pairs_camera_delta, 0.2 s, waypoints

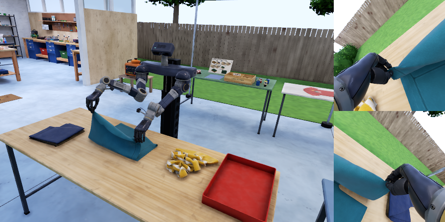R -534 -6 1545, -12 96 23, -50 14 -86, 0, tips 17 48 121, 21 60 127, 3 54 125, -12 48 122, -27 50 109. L -182 190 1379, -12 97 23, 50 -15 85, 0, tips 19 -49 121, 22 -62 127, 3 -50 123, -12 -49 122, -28 -51 109. Base. Camera 1627, 4 -93 -37

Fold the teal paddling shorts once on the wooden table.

R: position x=+2 y=-14 z=-3 rotation rx=-0.8 ry=-0.2 rz=+0.4 thumb thumb_x=+5 thumb_y=+32 thumb_z=-21 index index_x=-2 index_y=-30 index_z=-14 middle middle_x=+2 middle_y=-11 middle_z=-6 ring ring_x=+0 ring_y=+0 ring_z=+0 little little_x=+0 little_y=+0 little_z=+0 | L: position x=+1 y=-5 z=+2 rotation rx=-0.8 ry=-0.2 rz=+0.4 thumb thumb_x=+3 thumb_y=-31 thumb_z=-21 index index_x=-3 index_y=+33 index_z=-15 middle middle_x=+1 middle_y=+5 middle_z=-4 ring ring_x=+0 ring_y=+0 ring_z=+0 little little_x=+0 little_y=+0 little_z=+0 | base forward=+0 left=+0 turn_left=+0.0
